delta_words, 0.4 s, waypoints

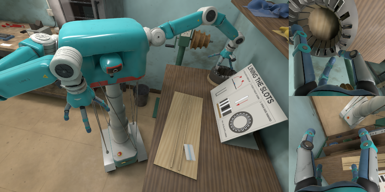R -197 421 322, 0 100 0, 95 0 31, 126, tips 0 -73 123, 72 0 123, 0 72 123, -72 0 123. L 601 574 945, -9 99 14, -61 5 -79, 14, tips 0 14 123, 93 0 111, 0 -14 124, -96 0 108. Base. Camera 1605, 2 71 71, 100 -3 0

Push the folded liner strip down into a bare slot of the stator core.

R right 0 tipaway 0t500500500i500500500m500500500r500500500 L left 1 up 4 away 14 tipaway 5 cw 6 tipright 6 open 1t500500500i504500496m500500500r500500500 B500500500
